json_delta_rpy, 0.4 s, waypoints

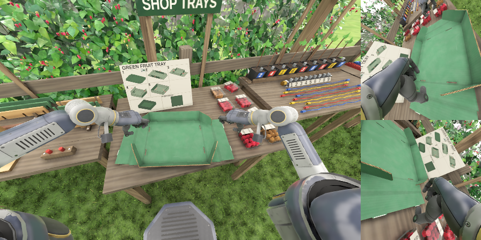R 465 -289 94, 24 -2 -97, 64 75 14, 29, tips 16 16 107, 16 77 108, 6 44 75, -10 40 66, -22 39 60. L 462 154 122, 12 -1 -99, -47 88 -6, 25, tips 15 -18 108, 16 -74 107, 6 -44 73, -10 -40 65, -21 -39 59. Base. Head -6 49. Camera 111 -8 580, 66 -7 -75, -10 -100 0

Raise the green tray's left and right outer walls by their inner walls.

{"right": {"position": {"x": 0.0, "y": 0.3, "z": -0.1}, "thumb": {"thumb_x": -0.1, "thumb_y": 0.0, "thumb_z": -0.1}, "index": {"index_x": -0.3, "index_y": 0.1, "index_z": 0.0}, "middle": {"middle_x": 0.0, "middle_y": 0.0, "middle_z": 0.6}, "ring": {"ring_x": 0.0, "ring_y": 0.1, "ring_z": 0.6}, "little": {"little_x": 0.1, "little_y": 0.0, "little_z": 0.6}}, "left": {"position": {"x": 21.8, "y": 60.6, "z": -3.5}, "rotation": {"roll": -0.7, "pitch": -4.0, "yaw": 5.6}, "grip": 0.30, "thumb": {"thumb_x": 0.5, "thumb_y": 1.2, "thumb_z": -1.1}, "index": {"index_x": -0.5, "index_y": -3.2, "index_z": 0.9}, "middle": {"middle_x": 0.0, "middle_y": 0.5, "middle_z": 1.3}, "ring": {"ring_x": 0.0, "ring_y": 0.0, "ring_z": 1.1}, "little": {"little_x": 0.3, "little_y": 0.1, "little_z": 0.0}}, "base": {"forward": 0.1, "left": 0.0, "turn_left": 0.0}, "head": {"pan": -0.1, "tilt": 0.0}}
